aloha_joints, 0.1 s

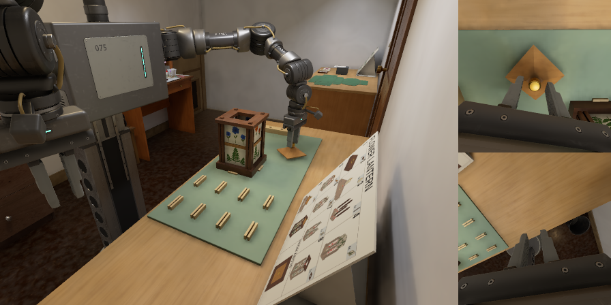R joints 131 48 -127 107 -78 24 -27, 490 -390 1086, 0 0 -100, -18 -98 0, 22. L joints 97 42 -124 79 -63 11 -60, 569 420 868, 0 0 -100, -14 -99 0, 40. Torso joints 746. Base. Camera 866 -509 1312, -49 74 -46, 84 55 -1
[1.701, 0.738, -2.164, 1.383, -1.092, 0.186, -1.053, 0.37, 2.289, 0.830, -2.218, 1.860, -1.358, 0.416, -0.471, 0.20, 0.746, 0.000, 0.000, 0.000]

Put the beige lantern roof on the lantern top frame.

[1.690, 0.738, -2.163, 1.382, -1.082, 0.179, -1.052, 0.37, 2.289, 0.831, -2.218, 1.860, -1.358, 0.416, -0.471, 0.20, 0.746, 0.000, 0.000, 0.000]
